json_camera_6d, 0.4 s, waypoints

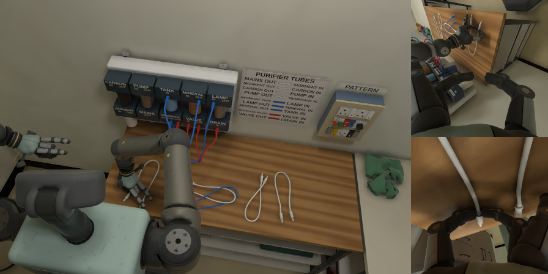R -343 260 1420, -6 76 65, 86 38 -35, 7, tips 0 -14 129, 23 102 129, 0 10 131, -23 100 131. L -589 72 1242, 70 38 61, -72 30 63, 18, tips 0 18 128, 23 -103 129, 0 -17 130, -23 -103 129. Base. Camera 1329, 2 -56 -83
{"right": {"position": [-0.343, 0.260, 1.420], "rotation": [0.512, -0.536, 0.671, 0.856, 0.377, -0.353], "gripper": 0.007, "thumb": [0.000, -0.014, 0.129], "index": [0.023, 0.102, 0.129], "middle": [0.000, 0.010, 0.131], "ring": [-0.023, 0.100, 0.131]}, "left": {"position": [-0.589, 0.072, 1.242], "rotation": [-0.057, 0.877, -0.476, -0.715, 0.297, 0.633], "gripper": 0.018, "thumb": [0.000, 0.018, 0.128], "index": [0.023, -0.103, 0.129], "middle": [0.000, -0.017, 0.130], "ring": [-0.023, -0.103, 0.129]}, "base": [0.000, 0.000, 0.000]}

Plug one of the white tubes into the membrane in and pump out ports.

{"right": {"position": [-0.343, 0.262, 1.421], "rotation": [0.513, -0.535, 0.671, 0.856, 0.374, -0.356], "gripper": 0.000, "thumb": [0.000, 0.002, 0.117], "index": [0.023, 0.097, 0.134], "middle": [0.000, -0.016, 0.109], "ring": [-0.023, 0.096, 0.135]}, "left": {"position": [-0.589, 0.072, 1.242], "rotation": [-0.057, 0.877, -0.476, -0.715, 0.297, 0.632], "gripper": 0.018, "thumb": [0.000, 0.019, 0.129], "index": [0.023, -0.103, 0.129], "middle": [0.000, -0.017, 0.130], "ring": [-0.023, -0.103, 0.129]}, "base": [0.000, 0.000, 0.000]}
